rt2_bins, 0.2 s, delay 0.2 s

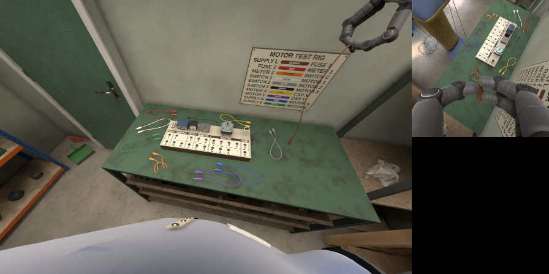R 728 -361 578, -17 33 -93, 89 46 0, 2, tips 0 -14 158, 15 6 160, -15 14 160. Base. Camera 131 8 754, 60 12 -79, 19 -98 0

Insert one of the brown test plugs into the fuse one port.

0 124 126 140 133 129 109 255 128 128 128 128 128 128 128 128 128 128 128 128
